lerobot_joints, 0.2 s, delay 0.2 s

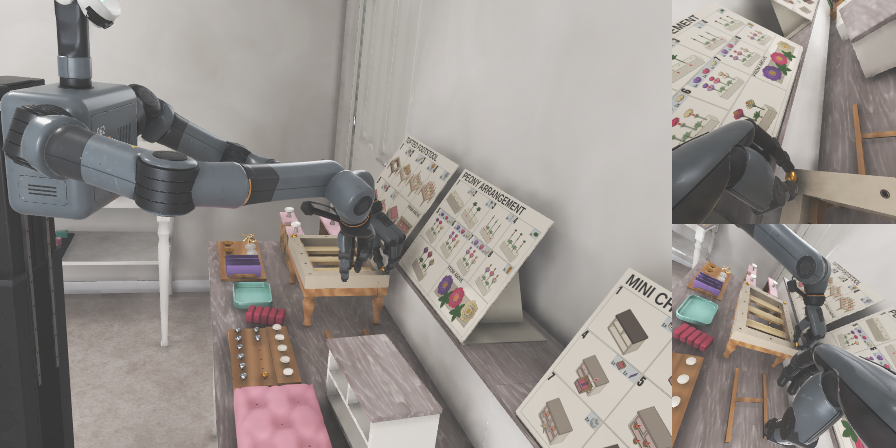R joints 76 42 -72 78 105 -54 -34, 648 -20 253, 0 0 -100, 23 97 0, 42, tips 17 17 124, 26 76 124, 6 76 125, -13 40 66. L joints 46 40 -39 70 58 -52 -10, 734 231 169, 7 7 -100, -83 55 -2, 1, tips 17 -34 123, 25 -60 125, 6 -45 63, -14 -43 56. Torso joints 744. Base. Camera 677 -1238 759, -5 95 -32, 99 8 8
{"right_j1.pos": 75.8, "right_j2.pos": 42.5, "right_j3.pos": -71.5, "right_j4.pos": 78.3, "right_j5.pos": 105.4, "right_j6.pos": -53.8, "right_j7.pos": -33.7, "right_grip.pos": 44, "right_thumb_x.pos": 17.1, "right_thumb_y.pos": 17.4, "right_thumb_z.pos": 124.0, "right_index_x.pos": 26.2, "right_index_y.pos": 75.6, "right_index_z.pos": 124.3, "right_middle_x.pos": 5.6, "right_middle_y.pos": 76.0, "right_middle_z.pos": 124.6, "right_ring_x.pos": -13.1, "right_ring_y.pos": 40.0, "right_ring_z.pos": 66.3, "left_j1.pos": 45.7, "left_j2.pos": 39.5, "left_j3.pos": -38.7, "left_j4.pos": 69.9, "left_j5.pos": 57.6, "left_j6.pos": -52.5, "left_j7.pos": -9.8, "left_grip.pos": 1, "left_thumb_x.pos": 17.1, "left_thumb_y.pos": -34.2, "left_thumb_z.pos": 123.0, "left_index_x.pos": 24.6, "left_index_y.pos": -59.6, "left_index_z.pos": 124.7, "left_middle_x.pos": 5.6, "left_middle_y.pos": -44.7, "left_middle_z.pos": 63.5, "left_ring_x.pos": -13.5, "left_ring_y.pos": -42.6, "left_ring_z.pos": 56.5, "t1.pos": 743.6, "forward.pos": 0.0, "left.pos": 0.0, "turn_left.pos": 0.0}

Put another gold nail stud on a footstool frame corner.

{"right_j1.pos": 75.8, "right_j2.pos": 42.5, "right_j3.pos": -71.5, "right_j4.pos": 78.4, "right_j5.pos": 105.4, "right_j6.pos": -53.8, "right_j7.pos": -33.6, "right_grip.pos": 44, "right_thumb_x.pos": 17.2, "right_thumb_y.pos": 17.5, "right_thumb_z.pos": 124.0, "right_index_x.pos": 26.2, "right_index_y.pos": 75.6, "right_index_z.pos": 124.3, "right_middle_x.pos": 5.6, "right_middle_y.pos": 75.2, "right_middle_z.pos": 124.5, "right_ring_x.pos": -13.3, "right_ring_y.pos": 40.5, "right_ring_z.pos": 65.7, "left_j1.pos": 45.6, "left_j2.pos": 39.8, "left_j3.pos": -38.5, "left_j4.pos": 70.5, "left_j5.pos": 57.6, "left_j6.pos": -52.8, "left_j7.pos": -9.5, "left_grip.pos": 4, "left_thumb_x.pos": 17.0, "left_thumb_y.pos": -32.8, "left_thumb_z.pos": 123.1, "left_index_x.pos": 24.6, "left_index_y.pos": -61.1, "left_index_z.pos": 124.7, "left_middle_x.pos": 5.6, "left_middle_y.pos": -44.7, "left_middle_z.pos": 63.5, "left_ring_x.pos": -13.4, "left_ring_y.pos": -42.6, "left_ring_z.pos": 56.4, "t1.pos": 743.7, "forward.pos": 0.0, "left.pos": 0.0, "turn_left.pos": 0.0}
